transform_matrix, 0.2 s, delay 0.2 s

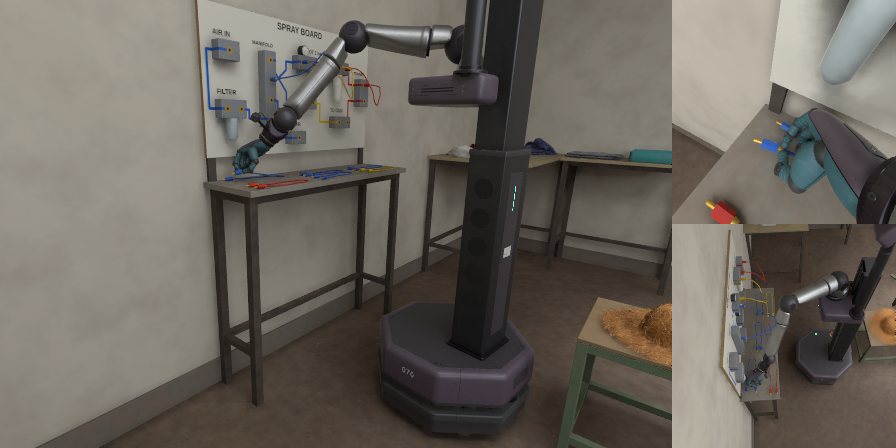R 532 533 806, -9 38 -92, 97 22 0, 0, tips 18 35 106, 19 52 108, 6 45 64, -10 42 57, -22 41 52. Base. Camera -670 1207 996, 71 -66 -25, -67 -74 2
matrix: -0.207 0.975 -0.086 0.532 0.897 0.224 0.381 0.533 0.391 0.002 -0.921 0.806; gripper: 0.000; thumb: 0.018 0.035 0.106; index: 0.019 0.052 0.108; middle: 0.006 0.045 0.064; ring: -0.010 0.042 0.057; little: -0.022 0.041 0.052
base: 0.000 0.000 0.000

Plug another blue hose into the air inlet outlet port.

matrix: -0.082 0.990 -0.118 0.511 0.890 0.126 0.437 0.530 0.448 -0.069 -0.891 0.823; thumb: 0.018 0.040 0.104; index: 0.020 0.048 0.105; ring: -0.011 0.042 0.057; little: -0.021 0.041 0.052
